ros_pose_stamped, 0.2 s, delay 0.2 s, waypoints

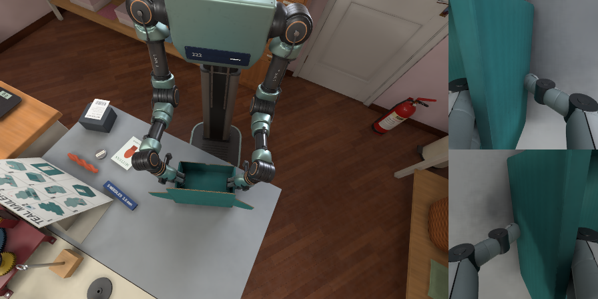R 486 -121 25, 0 37 -93, 0 93 37, 5, tips 0 -11 142, 12 11 144, -12 11 145. L 482 125 24, 2 -33 -94, -2 94 -33, 4, tips 0 8 142, 12 -13 146, -12 -13 146. Base. Camera 740 50 914, -44 2 -90, -10 99 7
right_pose: {position: {x: 0.4862, y: -0.1208, z: 0.0253}, orientation: {x: -0.002, y: 0.982, z: 0.188, w: 0.001}}
right_gripper: {position: 0.0050}
right_thumb: {thumb_x: 0.0000, thumb_y: -0.0109, thumb_z: 0.1419}
right_index: {index_x: 0.0115, index_y: 0.0110, index_z: 0.1444}
right_middle: {middle_x: -0.0115, middle_y: 0.0113, middle_z: 0.1447}
left_pose: {position: {x: 0.4821, y: 0.1255, z: 0.0240}, orientation: {x: -0.009, y: 0.986, z: -0.169, w: 0.007}}
left_gripper: {position: 0.0039}
left_thumb: {thumb_x: 0.0000, thumb_y: 0.0080, thumb_z: 0.1417}
left_index: {index_x: 0.0115, index_y: -0.0131, index_z: 0.1459}
left_middle: {middle_x: -0.0115, middle_y: -0.0129, middle_z: 0.1460}
base: {forward: 0.0000, left: 0.0000, turn_left: 0.000}

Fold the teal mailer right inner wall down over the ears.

right_pose: {position: {x: 0.4859, y: -0.1196, z: 0.0252}, orientation: {x: -0.002, y: 0.982, z: 0.190, w: 0.000}}
right_gripper: {position: 0.0000}
right_thumb: {thumb_x: 0.0000, thumb_y: -0.0020, thumb_z: 0.1390}
right_index: {index_x: 0.0115, index_y: 0.0044, index_z: 0.1426}
right_middle: {middle_x: -0.0115, middle_y: 0.0029, middle_z: 0.1415}
left_pose: {position: {x: 0.4806, y: 0.1245, z: 0.0238}, orientation: {x: -0.005, y: 0.986, z: -0.169, w: 0.005}}
left_gripper: {position: 0.0060}
left_thumb: {thumb_x: 0.0000, thumb_y: 0.0084, thumb_z: 0.1406}
left_index: {index_x: 0.0115, index_y: -0.0142, index_z: 0.1460}
left_middle: {middle_x: -0.0115, middle_y: -0.0140, middle_z: 0.1461}
base: {forward: 0.0002, left: -0.0003, turn_left: 0.000}
